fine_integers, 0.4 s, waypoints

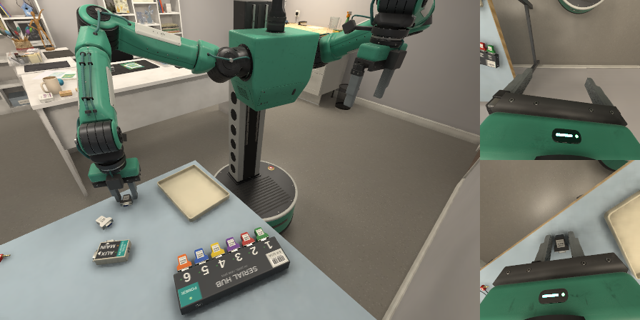R 315 -699 814, -9 2 -100, 25 97 0, 34. L 567 -111 1094, 0 0 -100, 0 100 0, 110. Camera 871 -667 1300, -67 43 -60, 52 86 3
31482,-69919,81385,-3856,-30246,-197,3401,56703,-11056,109445,9,-31389,-29,11000

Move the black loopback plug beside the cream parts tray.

31514,-69921,81355,-3859,-30246,-194,1,56712,-11066,109436,9,-31399,-14,11000
